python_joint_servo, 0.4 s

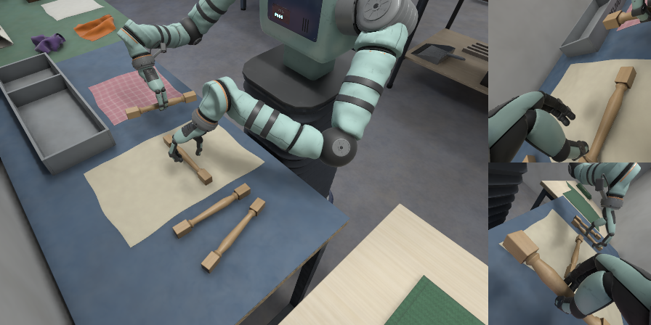R joints 25 35 -11 106 104 -109 -10, 426 -191 76, 0 0 -100, 20 98 0, 14, tips 13 26 104, 17 54 105, 3 53 105. L joints 42 25 -44 105 53 -97 69, 478 37 70, 0 0 -100, -93 37 0, 36, tips 12 -15 104, 17 -64 106, 3 -63 105. Torso joints 307. Base. Camera 725 559 679, -42 -50 -75, -76 65 0
right.servo_j([0.430, 0.603, -0.198, 1.845, 1.823, -1.904, -0.172])
right.gripper.move(0.014)
right.move_thumb(0.013, 0.026, 0.104)
right.move_index(0.017, 0.054, 0.105)
right.move_middle(0.003, 0.053, 0.105)
left.servo_j([0.741, 0.444, -0.776, 1.836, 0.930, -1.690, 1.211])
left.gripper.move(0.036)
left.move_thumb(0.012, -0.015, 0.104)
left.move_index(0.017, -0.064, 0.106)
left.move_middle(0.003, -0.063, 0.105)
torso.move(0.307)
base.move(0.000, 0.000, 0.000)

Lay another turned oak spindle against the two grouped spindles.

right.servo_j([0.431, 0.499, -0.231, 1.921, 1.524, -1.815, 0.124])
right.gripper.move(0.000)
right.move_thumb(0.014, 0.039, 0.100)
right.move_index(0.017, 0.045, 0.102)
right.move_middle(0.003, 0.049, 0.103)
left.servo_j([0.749, 0.599, -0.747, 1.809, 1.130, -1.434, 0.747])
left.gripper.move(0.038)
left.move_thumb(0.012, -0.014, 0.104)
left.move_index(0.017, -0.065, 0.106)
left.move_middle(0.004, -0.064, 0.105)
